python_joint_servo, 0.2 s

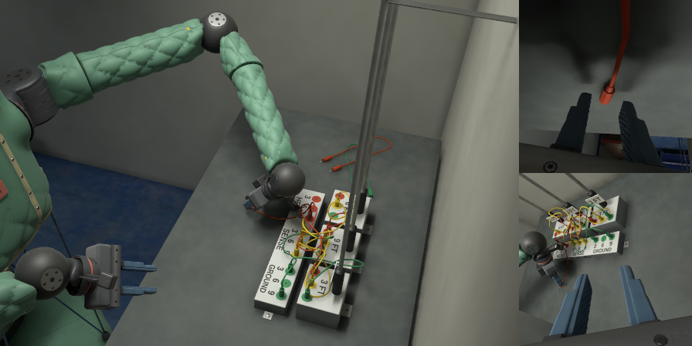R joints 134 72 -121 137 -98 36 68, 630 -206 307, 60 58 -55, 31 -81 -50, 31. L joints 102 46 -117 102 -71 104 24, 674 314 32, -52 28 -80, -48 -88 0, 30. Torso joints 507. Base. Camera 1032 -835 1249, -21 71 -68, 95 30 1
right.servo_j([2.340, 1.254, -2.103, 2.393, -1.718, 0.636, 1.184])
right.gripper.move(0.031)
left.servo_j([1.779, 0.811, -2.036, 1.785, -1.238, 1.815, 0.420])
left.gripper.move(0.030)
torso.move(0.507)
base.move(0.000, 0.000, 0.000)

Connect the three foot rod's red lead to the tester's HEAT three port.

right.servo_j([2.341, 1.255, -2.103, 2.394, -1.719, 0.636, 1.184])
left.servo_j([1.774, 0.800, -2.062, 1.770, -1.220, 1.808, 0.436])
